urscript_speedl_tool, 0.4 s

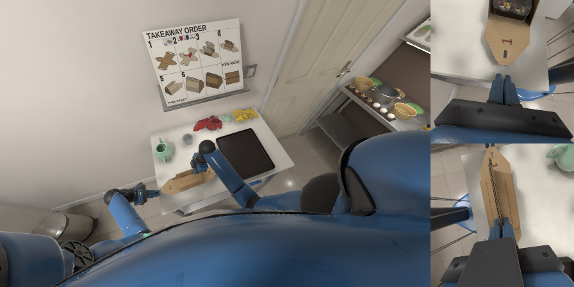R -107 762 286, -32 94 -12, -35 0 94, 8. L -348 884 191, 63 74 23, 35 0 -94, 7. Base. Camera 906, 0 85 52, 100 0 0

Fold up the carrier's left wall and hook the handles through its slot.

speedl(in_tool([0.000, 0.000, 0.001, 0.00, 0.00, 0.00]), a=5) # right
rq_move(237) # right
speedl(in_tool([0.053, -0.008, 0.010, 0.00, 0.00, 0.00]), a=5) # left
rq_move(232) # left
set_base([0.000, 0.000, 0.000])
